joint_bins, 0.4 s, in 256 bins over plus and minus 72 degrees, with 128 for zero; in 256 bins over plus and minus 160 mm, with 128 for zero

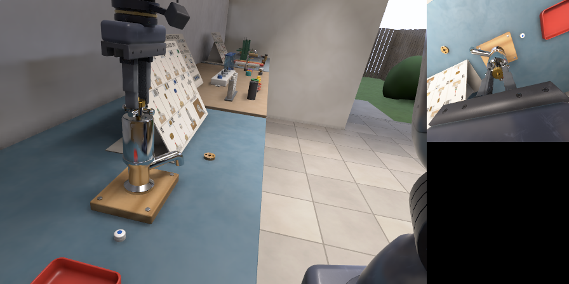R joints 35 28 73 0 79 166, 445 -271 1062, 0 0 -100, 36 93 0, 23. Torso joints 488. Camera 353 172 1194, -10 -90 -42, -99 6 11

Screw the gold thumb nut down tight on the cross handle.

128 128 128 127 129 129 89 128
